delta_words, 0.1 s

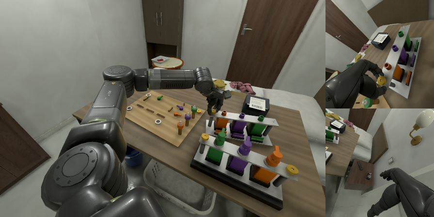R 484 210 -149, 0 100 0, 81 0 59, 96, tips 15 -12 123, 21 106 124, 4 106 125, -13 107 122, -28 104 102. L 235 431 520, 0 100 0, -81 0 -59, 27, tips 15 -25 125, 25 -67 126, 7 -67 126, -10 -40 60, -21 -40 54. Base. Head 54 37. Camera 1400, -2 62 78, 100 3 0

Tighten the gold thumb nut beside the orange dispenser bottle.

R right 0t500500500 L right 1 up 1 ccw 25 open 4t500502500i500498500m500497500r500500500l501500499 B500500500
